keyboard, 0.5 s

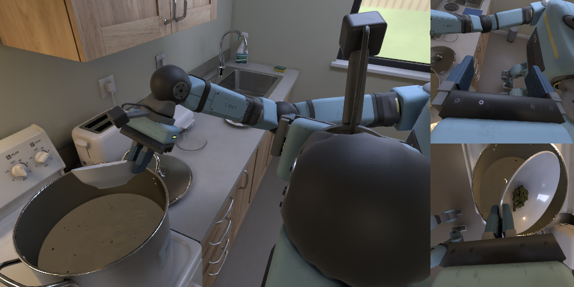R -148 335 398, -39 83 -39, -89 -24 39, 6. L 142 161 240, 37 35 86, 91 3 -41, 94. Camera 720, 2 57 82, 100 -3 0

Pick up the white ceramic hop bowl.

R> a4 r12 w6 k20 l6 x6
